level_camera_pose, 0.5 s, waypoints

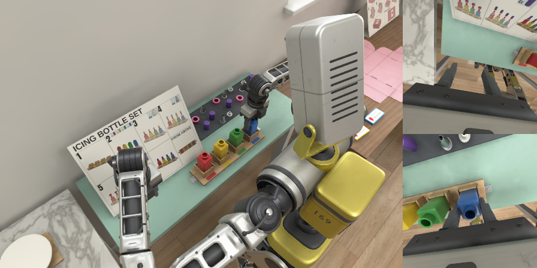R 203 861 721, 0 100 0, 75 0 66, 42. L -161 754 344, -1 100 0, 74 0 67, 57. Base. Camera 947, 0 79 61, 100 0 0
R551715430500600500575500566042 L460689336499600500574500567057 B500500500

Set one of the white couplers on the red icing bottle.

R551714430501600500574500567057 L460689336500600500575500566057
